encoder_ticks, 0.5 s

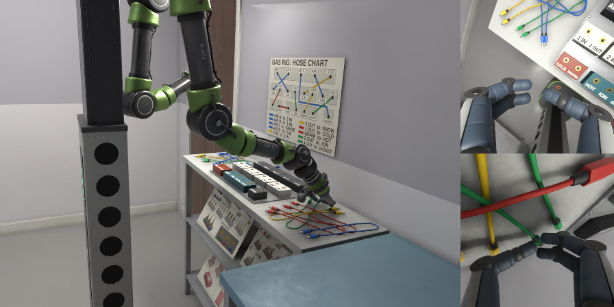R joints -4 4 69 -30 -37 -64, 606 -160 868, 57 42 -71, -30 90 30, 1, tips 0 -9 129, 12 13 131, -12 5 129. L joints 25 -15 130 25 -104 99, 357 339 1062, 0 30 -95, 46 -85 -27, 16, tips 0 17 129, 12 -16 131, -12 -16 131. Torso joints 814. Base. Camera -215 -1117 1334, 41 88 -24, 91 -42 3
1997,2088,2838,1705,1622,1319,1,0,-9,129,12,13,131,-12,5,129,2328,1876,3528,2332,860,3169,16,0,17,129,12,-16,131,-12,-16,131,814,0,0,2048

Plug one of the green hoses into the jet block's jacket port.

1997,2082,2861,1715,1608,1307,1,0,-9,129,12,9,129,-12,7,130,2328,1875,3528,2332,861,3169,16,0,17,129,12,-16,130,-12,-16,130,814,0,0,2048
